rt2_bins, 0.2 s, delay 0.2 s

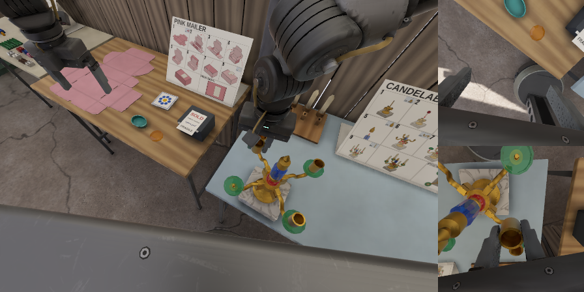R 383 -62 246, 1 0 -100, 22 98 0, 28. L 474 422 314, 0 0 -100, 0 -100 0, 110. Base. Camera 120 9 633, 54 7 -84, 12 -99 0

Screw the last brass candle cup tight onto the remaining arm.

0 112 140 119 129 129 165 255 128 128 128 128 128 128 0 128 128 128
